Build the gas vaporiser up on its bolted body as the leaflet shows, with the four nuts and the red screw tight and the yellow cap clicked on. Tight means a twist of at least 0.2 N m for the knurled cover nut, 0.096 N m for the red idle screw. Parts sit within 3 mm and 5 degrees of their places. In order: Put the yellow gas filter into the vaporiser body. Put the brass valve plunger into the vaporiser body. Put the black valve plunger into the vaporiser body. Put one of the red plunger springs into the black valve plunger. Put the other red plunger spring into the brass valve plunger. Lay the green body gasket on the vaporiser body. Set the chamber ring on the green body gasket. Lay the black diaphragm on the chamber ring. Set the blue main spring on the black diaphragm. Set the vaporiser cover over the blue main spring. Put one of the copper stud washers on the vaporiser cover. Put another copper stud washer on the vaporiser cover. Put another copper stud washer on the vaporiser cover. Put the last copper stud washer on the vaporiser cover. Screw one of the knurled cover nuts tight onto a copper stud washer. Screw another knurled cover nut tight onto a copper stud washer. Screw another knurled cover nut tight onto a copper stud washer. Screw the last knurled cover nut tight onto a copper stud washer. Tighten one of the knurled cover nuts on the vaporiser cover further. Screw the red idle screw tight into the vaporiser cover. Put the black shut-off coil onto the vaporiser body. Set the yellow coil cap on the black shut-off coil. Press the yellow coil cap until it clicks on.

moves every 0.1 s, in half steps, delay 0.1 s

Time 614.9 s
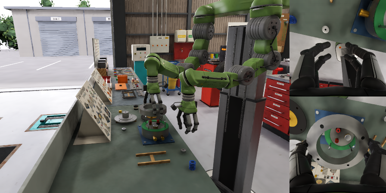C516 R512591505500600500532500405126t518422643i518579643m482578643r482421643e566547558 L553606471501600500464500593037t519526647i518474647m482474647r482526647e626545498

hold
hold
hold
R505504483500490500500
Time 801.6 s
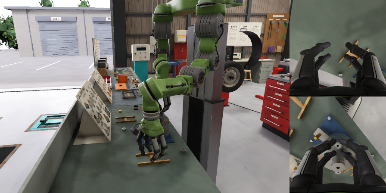C516 R524598514500600500588500452006t519489646i518511647m482511647r482488647e532553588 L507606415500600500435500576037t519527646i518474647m482474647r482527646e557542474

R500514502500378500500
R500514502500388500500
R502508502500430500500
hold
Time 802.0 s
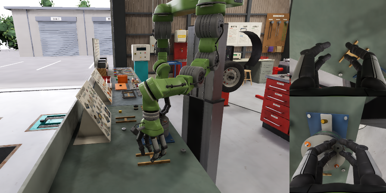C516 R524601515500600501595500530006t519489646i518511647m482511647r482490646e532550590 L507606415500600500435500576037t519527646i518474647m482474647r482527646e557542474

R500502498500496500500
hold
hold
Rt500502500i500497500r500499500
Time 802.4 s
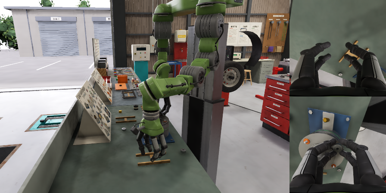C516 R524601515500600499594501534006t519489646i518511647m482511647r482490647e532550591 L507606415500600500435500576037t519527646i518474647m482474647r482527646e556542474

Rt500504500i500495500
Ri500495500
Rt500504500i500495500m500499500
R502500498502510500500t500501500i500498499m500497499r500502499
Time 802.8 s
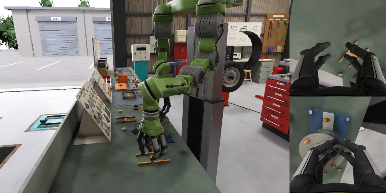C516 R524601515500600499594501534000t519493646i518507647m482512647r482490647e532550591 L507606415500600500435500576037t519527646i518474647m482474647r482527646e557542474

R500500498502552498500t500505498i500492496m500490496r500509497
R500500500502596498500t500503498i500494496m500492497r500507497
R500500502502618500500t500502499i500496498m500497499r500504499
R503500504500620500500t500508497i500488495m500489496r500510496
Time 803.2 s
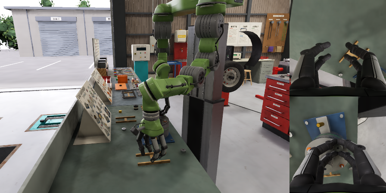C516 R524601514500600500600500491000t519493646i518506646m482507645r482494645e532551590 L507606415500600500435500576037t519527646i518474647m482474647r482527646e557542474

R501498504500620500500t500513494i500481491m500482492r500516492
R501498504500620500500m500483491e499514496
R500500502500620500500t499513493i500481490m500483491r500516491
R500500502500622500500r500516492
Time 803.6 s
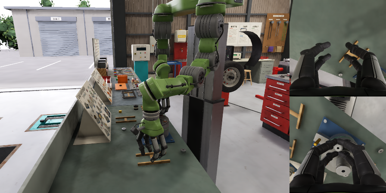C516 R524601514500600500559500419000t519494646i518504646m482506645r482495645e532555589 L507606415500600500435500576037t519527646i518474647m482474647r482527646e557542474

R500498502500622500500
R500498502500620500500i500484491
R501498504500620500500t500512494
R499500504500620500500
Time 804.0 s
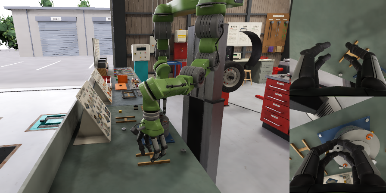C516 R525601514500600500477500403000t518495645i518502645m482506645r482496645e532559588 L507606415500600500435500576037t519527646i518474647m482474647r482527646e557542474

R500498502500620500500t500511495i500486493m500484493r500514493
R501498504500610500500t500512494i500484491m500482491r500515492
R501498504500570500500
Rt500510495i500489494m500487494r500510495
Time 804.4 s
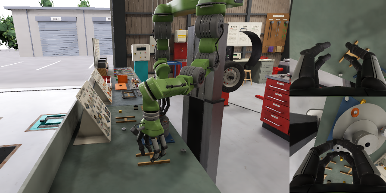C516 R525601514500600500414500448000t519493646i518502645m482507646r482496645e532562587 L507606415500600500435500576037t519527646i518474647m482474647r482527646e557542474

Rt500512494i500488493m500486493r500512494
Rt500514493i500486492m500484492r500514493
Ri500485492m500483492
R498498502t500507496i500494496m500491495r500506496
R498494502t500494499i500509500m500505499r500492500
R499484504t500487500i500518502m500514501r500484502
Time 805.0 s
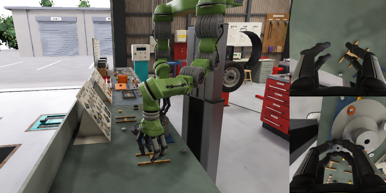C516 R525601514500600501412500452000t519491647i518502645m482507645r482495645e532563587 L507606415500600500435500576037t519527646i518474647m482474647r482527646e557542474

R499476504498490500500i500519502m500514501r500485502
R501484504500448500500i500517502r500489502e501478504
R500494500500404500500i500514501r500495500e501474504
R500498500500380500500t500499500i500513502r500498500
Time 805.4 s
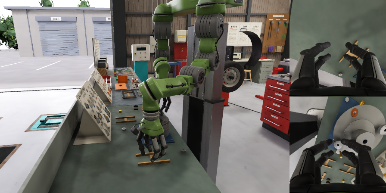C516 R524597515500600500425500434023t519479647i518518646m482520646r482480647e532560587 L507606415500600500435500576037t519527646i518474647m482474647r482527646e557542474

R500500500500376500500i500506501
R502500502500378500500i500498500
R502500500500378500500i500495500m500506502
R502500500500378500500i500495500m500508503
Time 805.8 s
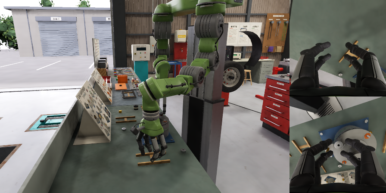C516 R524597515500600500502500400031t519479647i518526647m482516645r482479647e532556588 L507606415500600500435500576037t519527646i518474647m482474647r482527646e557542474

R502500500500378500500m500508502
R502500500500378500500m500502500e501474504
R500500502500378500500m500499500
R501498504500378500500
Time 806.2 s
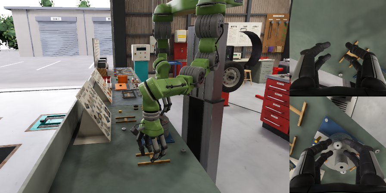C516 R524598514500600500578500437027t519479647i518522647m482523647r482479647e532552589 L507606415500600500435500576037t519527646i518474647m482474647r482527646e557542474

R501498504500378500500m500499500
R503498504500378500500
R502500502500378500500
R500500502500378500500
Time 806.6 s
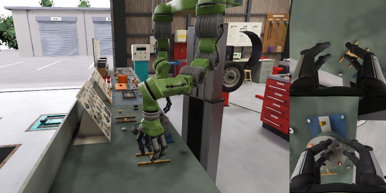C516 R524597514500600500598500519027t519479647i518522647m482522647r482479647e532548590 L507606415500600500435500576037t519527646i518474647m482474647r482527646e557542474

R501498496498378498500e500476502
R501500494500378500500r500496501
R502500498500376500500r500496501e500492500
R502498502500376500500r500499500
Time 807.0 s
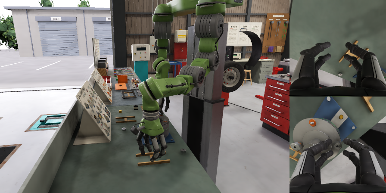C516 R524597514500600500549500587027t519479647i518522647m482522647r482479647e532543590 L507606415500600500435500576037t519527646i518474647m482474647r482527646e556542474

R501500504500378500500e500500500
R501498504498378500500e500502500
R501500506498380500500e500504502
R506498509500378500500e501500506
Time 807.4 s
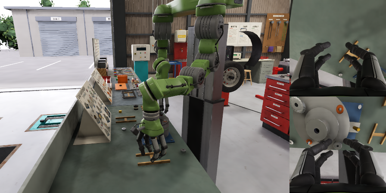C516 R524597514500600500455500589027t519479647i518522647m482522647r482478647e532543591 L507606415500600500435500576037t519527646i518474647m482474647r482527646e557543474

R509500515500378500500e500500512
R504500520500378500500e501500516
R498498519500378500500e501502516
R491498516500380500500e502500512
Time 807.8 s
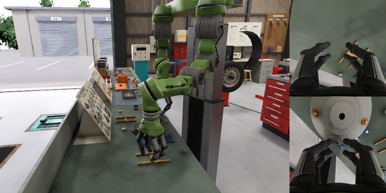C516 R525597517500600500403500524027t519479647i518522647m482522647r482478647e532543594 L507606415500600500435500576037t519527646i518474647m482474647r482527646e557543474

R488500513500390500500e501500506
R491504508500430500500e500500502
R496510503e500504500
R500510500500496500500e500504500
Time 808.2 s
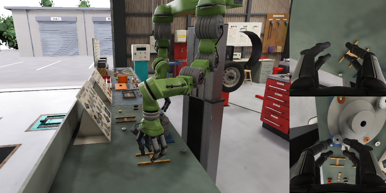C516 R523598519500600500404500472027t519479647i518522647m482522647r482478647e533543595 L507606415500600500435500576037t519527646i518474647m482474647r482527646e557543474

R502508502e500504500
hold
hold
hold
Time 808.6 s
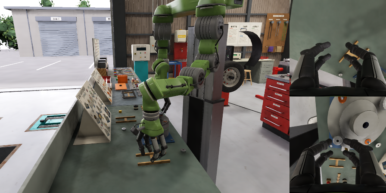C516 R523599518500600500404500472027t519479647i518522647m482522647r482478647e533544595 L507606415500600500435500576037t519527646i518474647m482474647r482527646e557543474

R500500502t500504500i500496500m500496500r500503500
Rt500505500i500494500m500494500r500505500
Rt500505500i500494500m500494500r500505500
Rt500500499i500499499m500494499r500505500
Rt500500499m500494499r500505500
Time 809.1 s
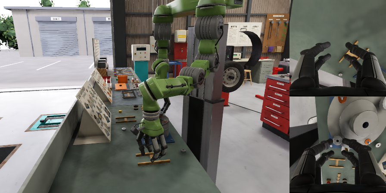C516 R523599518500600500404500472022t519481647i518519648m482517647r482482647e533544595 L507606415500600500435500576037t519527646i518474647m482474647r482527646e557543474

Rm500494500r500505500
Rr500505500
Rm500495500r500505500
Rm500495500r500505500
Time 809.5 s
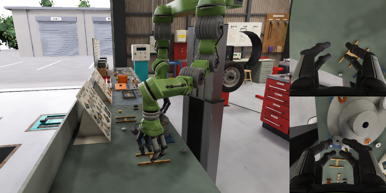C516 R523600518500600500404500472024t519480647i518520647m482510647r482488647e533544595 L507606415500600500435500576037t519527646i518474647m482474647r482527646e557543474

Rm500495500r500505500
Rm500499500r500501500
Rt500514495i500480492m500482490r500518490
Rt500526488i500464481m500467477r500533477
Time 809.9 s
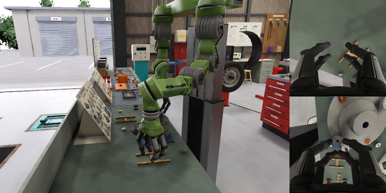C516 R523600518500600500404500472023t519481647i518519647m482506647r482492647e533544595 L507606415500600500435500576037t519527646i518474647m482474647r482527646e557543474

Rt500532482i500457472m500460467r500540468
Rt500525486i500465478m500464472r500536473
Ri500464477m500463471r500537472
Rt500524486
Rt500525485i500462475m500462469r500538470
Rr500539470
hold
R503508504502502500500
